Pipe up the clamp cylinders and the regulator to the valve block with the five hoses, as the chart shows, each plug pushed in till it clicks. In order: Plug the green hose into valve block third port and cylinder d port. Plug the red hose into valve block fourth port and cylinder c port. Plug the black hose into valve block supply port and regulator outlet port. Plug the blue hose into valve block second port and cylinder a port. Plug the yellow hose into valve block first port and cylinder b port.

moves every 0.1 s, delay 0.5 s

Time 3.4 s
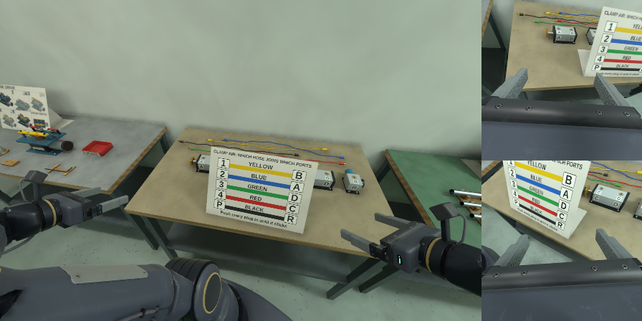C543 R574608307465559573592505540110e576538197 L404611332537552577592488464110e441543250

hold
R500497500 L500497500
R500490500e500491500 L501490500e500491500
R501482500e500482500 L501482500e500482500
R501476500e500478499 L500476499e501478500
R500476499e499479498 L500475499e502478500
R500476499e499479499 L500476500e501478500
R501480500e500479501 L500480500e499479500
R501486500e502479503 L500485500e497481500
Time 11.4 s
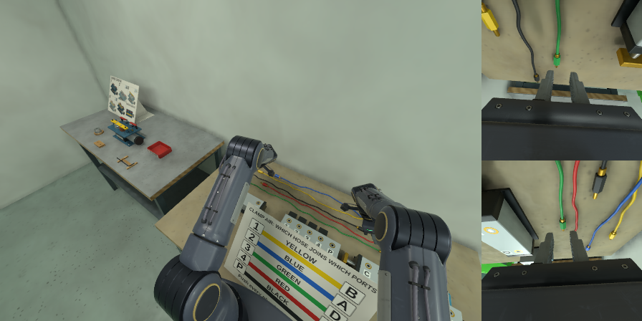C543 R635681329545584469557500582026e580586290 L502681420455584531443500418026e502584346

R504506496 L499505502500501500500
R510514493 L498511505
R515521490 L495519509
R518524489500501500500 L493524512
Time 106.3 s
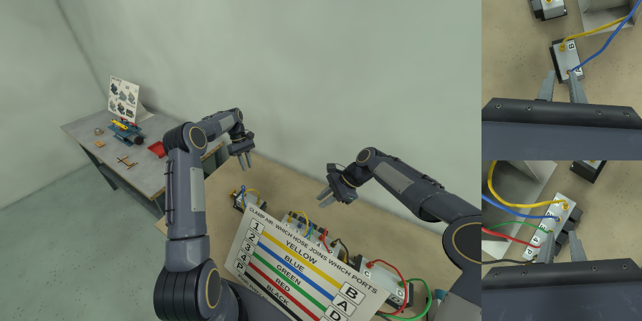C543 R573647349458591500501500600023e593570274 L507647394528587460418500443022e462575347

hold
hold
hold
hold
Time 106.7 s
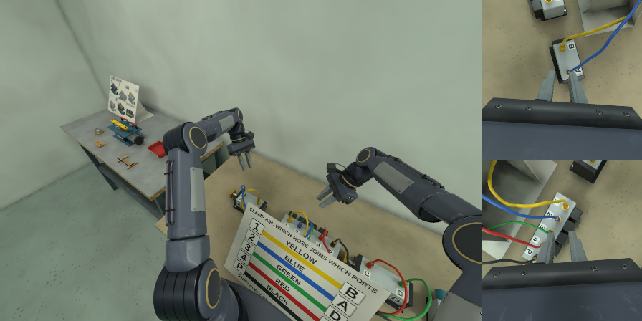C543 R573647349458591500501500600023e593570274 L507647394528587460418500443022e462575347

done
